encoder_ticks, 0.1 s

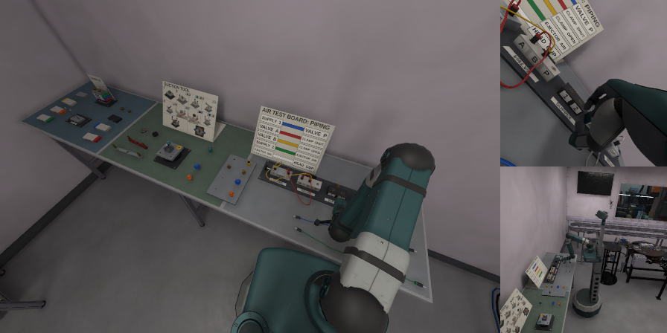R joints 15 67 131 -77 -13, 478 -101 935, 33 -22 -92, 94 -6 35, 15, tips 17 26 106, 17 69 107, 7 43 74. Torso joints 858. Base. Head 18 55. Camera 9 195 1799, 55 18 -82, 31 -95 0
2213,2813,3541,1175,1904,15,17,26,106,17,69,107,7,43,74,858,0,0,2048,2252,2672

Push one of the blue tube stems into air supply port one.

2197,2814,3561,1180,2019,15,17,26,106,17,69,107,7,43,74,858,0,0,2048,2252,2672
